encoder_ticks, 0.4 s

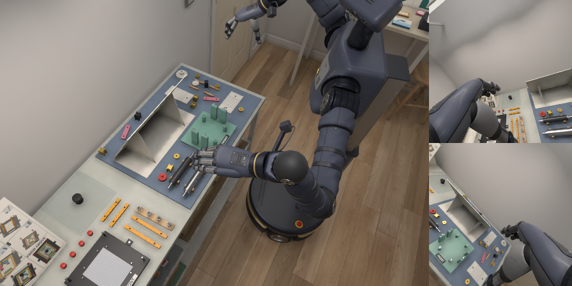R joints 126 16 -84 104 90 -96 88, 440 23 520, 0 0 -100, 100 0 0, 96, tips 15 -12 123, 21 106 124, 4 106 125, -13 107 122, -28 104 102. L joints 6 71 57 96 87 -96 1, 396 563 515, 34 -23 -91, -94 -5 -34, 96, tips 15 12 123, 21 -106 124, 4 -106 125, -13 -107 122, -28 -104 102. Torso joints 838. Base. Camera 325 973 1194, 12 -56 -82, -97 -25 4
3479,2235,1097,3234,3076,954,3046,96,15,-12,123,21,106,124,4,106,125,-13,107,122,-28,104,102,2119,2852,2698,3139,3042,952,2062,96,15,12,123,21,-106,124,4,-106,125,-13,-107,122,-28,-104,102,838,0,0,2048

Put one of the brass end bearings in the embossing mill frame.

3479,2235,1098,3233,3077,954,3045,96,15,-12,123,21,106,124,4,106,125,-13,107,122,-28,104,102,2337,2820,2540,3072,3015,973,2031,96,15,12,123,21,-106,124,4,-106,125,-13,-107,122,-28,-104,102,838,0,0,2048
